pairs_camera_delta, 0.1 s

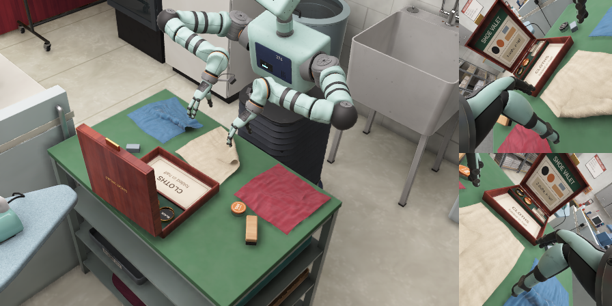R -106 -161 1890, -4 74 67, -69 46 -55, 81, tips 13 -10 103, 18 89 104, 3 90 105. L 37 -57 1799, -1 74 67, 77 -42 47, 81, tips 13 10 103, 18 -89 104, 3 -90 105. Base. Camera 2100, 4 -74 -67

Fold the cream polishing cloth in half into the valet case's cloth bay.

R: position x=-1 y=-1 z=+3 rotation rx=+0.0 ry=+0.4 rz=+0.3 thumb thumb_x=+0 thumb_y=+0 thumb_z=+0 index index_x=+0 index_y=+0 index_z=+0 | L: position x=-2 y=+7 z=+13 rotation rx=+0.4 ry=+6.9 rz=+4.3 | base forward=+0 left=+0 turn_left=+0.0
